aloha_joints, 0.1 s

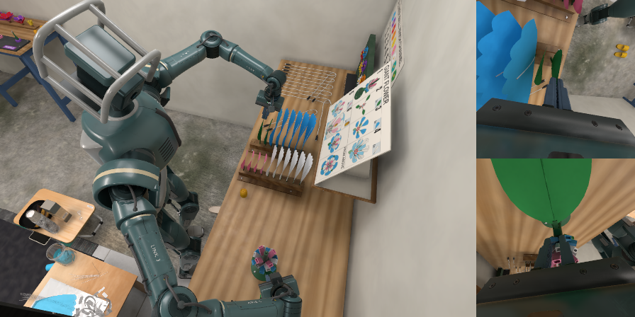R joints 76 70 -105 73 -51 68 69, 422 -410 913, -6 54 -84, -99 -14 -2, 16. L joints 98 38 -111 80 -79 86 -75, 508 248 1018, -16 8 -98, -89 41 18, 1. Torso joints 488. Base. Camera 317 -602 1877, 4 59 -81, 99 -11 -3
[1.714, 0.657, -1.931, 1.399, -1.372, 1.499, -1.311, 0.01, 1.324, 1.224, -1.827, 1.278, -0.891, 1.194, 1.211, 0.15, 0.488, 0.000, 0.000, 0.000]

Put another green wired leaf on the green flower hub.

[1.740, 0.670, -1.919, 1.415, -1.351, 1.528, -1.303, 0.00, 1.477, 1.192, -1.887, 1.316, -0.970, 1.271, 1.176, 0.18, 0.488, 0.000, 0.000, 0.000]
